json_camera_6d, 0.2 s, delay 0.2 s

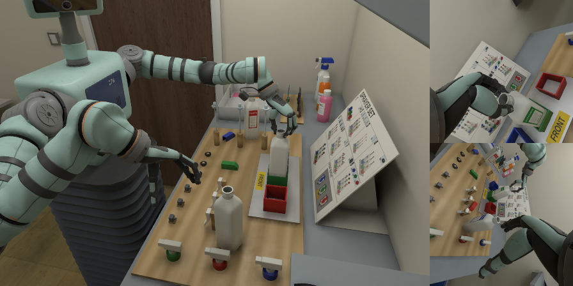R -80 96 575, 27 93 26, 76 -37 54, 81, tips 13 -10 103, 20 89 104, 6 90 105. L 202 -33 861, 5 86 51, -83 -25 50, 19, tips 13 -23 105, 20 -54 105, 6 -54 105. Base. Camera 647, -5 -85 -52
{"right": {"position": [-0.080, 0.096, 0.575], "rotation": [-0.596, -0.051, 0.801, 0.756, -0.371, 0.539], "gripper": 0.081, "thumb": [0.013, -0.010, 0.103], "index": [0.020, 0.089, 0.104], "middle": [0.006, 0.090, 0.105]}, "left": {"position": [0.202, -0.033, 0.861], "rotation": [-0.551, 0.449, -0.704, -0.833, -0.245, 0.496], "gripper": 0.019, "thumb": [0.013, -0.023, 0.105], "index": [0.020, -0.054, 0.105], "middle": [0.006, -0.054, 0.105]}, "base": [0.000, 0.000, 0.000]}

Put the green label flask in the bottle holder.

{"right": {"position": [-0.080, 0.096, 0.575], "rotation": [-0.596, -0.051, 0.802, 0.756, -0.371, 0.538], "gripper": 0.081, "thumb": [0.013, -0.010, 0.103], "index": [0.020, 0.089, 0.104], "middle": [0.006, 0.090, 0.105]}, "left": {"position": [0.202, -0.026, 0.865], "rotation": [-0.551, 0.448, -0.704, -0.833, -0.245, 0.497], "gripper": 0.004, "thumb": [0.015, -0.043, 0.098], "index": [0.018, -0.041, 0.101], "middle": [0.005, -0.047, 0.102]}, "base": [0.000, 0.000, 0.000]}
